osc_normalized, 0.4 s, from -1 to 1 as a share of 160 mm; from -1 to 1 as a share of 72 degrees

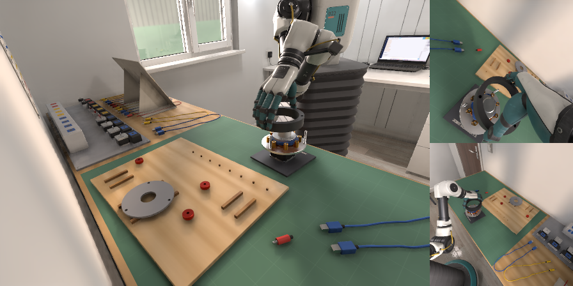R 521 -326 139, 0 0 -100, 71 -70 0, 96, tips 17 -24 117, 21 114 119, 4 113 122, -12 110 120, -28 106 100. Base. Camera 1091 -485 387, -88 -5 -48, 0 100 -9

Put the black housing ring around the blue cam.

[-0.001, 0.045, -0.027, 0.001, 0.000, 0.003, -1.00, 0.000, 0.000, 0.000, 0.000, 0.000, 0.000, 0.000, 0.007, -0.004, 0.000, 0.000, 0.000, 0.000, 0.000, 0.000, 0.000, 0.000, 0.000]
